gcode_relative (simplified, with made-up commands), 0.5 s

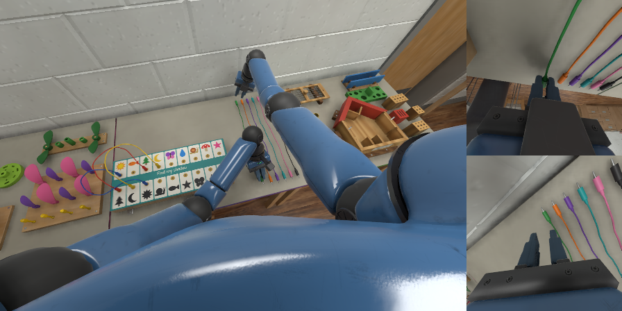R 774 -190 104, 22 22 -95, -33 -90 -28, 23. L 332 -187 40, -40 -15 -91, 18 -98 9, 11. Base. Camera 93 -13 768, 45 -9 -89, -20 -98 0

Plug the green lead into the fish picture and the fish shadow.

T1 G91 G1 X28.6 Y0.2 Z-28.5 A-12.1 B-19.3 C4.9 S22.8
T2 G91 G1 X13.7 Y58.8 Z35.2 A-4.0 B-25.6 C-9.0 S0.0
